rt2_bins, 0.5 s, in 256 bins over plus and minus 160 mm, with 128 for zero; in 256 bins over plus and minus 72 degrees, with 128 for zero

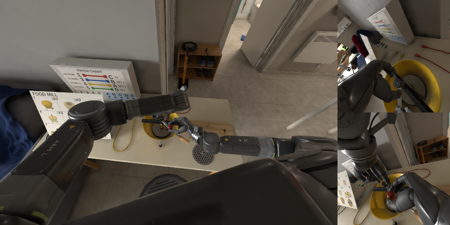R 361 -120 900, 33 82 -47, 93 -38 0, 21, tips 15 25 125, 24 61 125, 6 61 125, -10 40 66, -22 39 59. L 432 -81 910, 0 0 -100, -66 -75 0, 44, tips 15 -17 124, 24 -76 125, 7 -76 125, -10 -40 66, -21 -39 59. Base. Head -16 54. Camera 62 -22 1467, 56 -16 -81, -27 -96 0

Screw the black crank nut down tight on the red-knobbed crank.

0 131 123 128 128 128 132 247 129 137 127 127 122 127 128 127 127 128 128 126 129 129 126 128 128 128 128 128 128 137 128 128 128 128 128 128 128 128 128 128 128 128 128 128 128 128 128 128 128 128
